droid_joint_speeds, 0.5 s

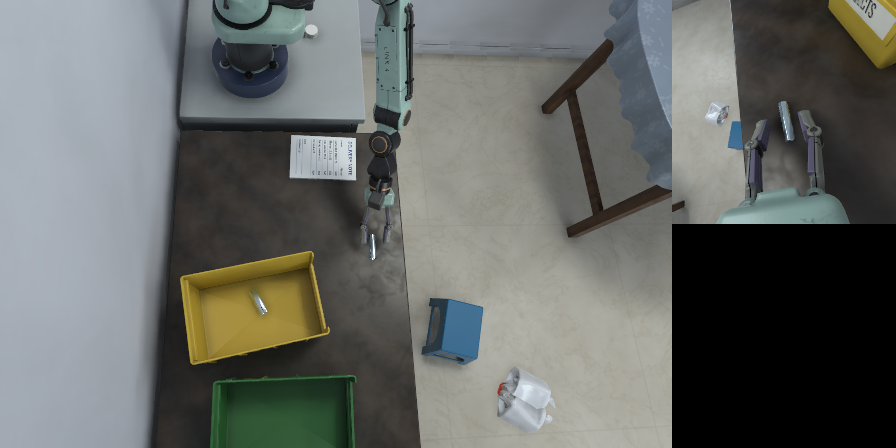R joints -62 64 -22 100 17 -8 56, 419 262 40, 70 -1 -72, -1 -100 0, 35. Camera 654 98 878, -30 10 -95, 4 100 9

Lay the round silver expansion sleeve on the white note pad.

[0.03, 0.08, 0.01, -0.08, 0.00, 0.00, 0.00, 0.62]
